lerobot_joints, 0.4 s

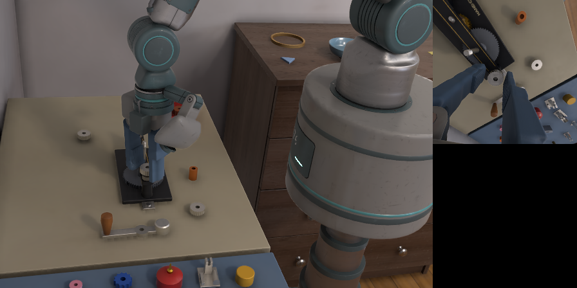R joints -18 39 114 7 29 -34, 488 163 71, -5 5 -100, -72 70 7, 38. Torso joints 257. Base. Camera 523 991 652, -15 -84 -52, -99 11 10
{"j1.pos": -17.9, "j2.pos": 38.5, "j3.pos": 114.4, "j4.pos": 7.1, "j5.pos": 28.7, "j6.pos": -34.1, "grip.pos": 42, "t1.pos": 257.1, "forward.pos": 0.0, "left.pos": 0.0, "turn_left.pos": 0.0}

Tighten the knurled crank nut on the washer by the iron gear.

{"j1.pos": -17.8, "j2.pos": 38.5, "j3.pos": 114.4, "j4.pos": 1.5, "j5.pos": 30.8, "j6.pos": -81.2, "grip.pos": 42, "t1.pos": 257.0, "forward.pos": 0.0, "left.pos": 0.0, "turn_left.pos": 0.0}
